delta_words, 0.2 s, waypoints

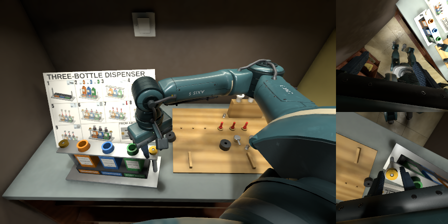R -46 406 285, 0 100 0, -81 0 -59, 38. L -381 2 17, 0 100 0, 82 0 58, 110. Base. Head -35 41. Camera 544, 0 66 75, 100 0 0

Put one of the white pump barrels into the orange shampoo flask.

R right 2 up 20 away 1 tipaway 0 B500500500 E501500
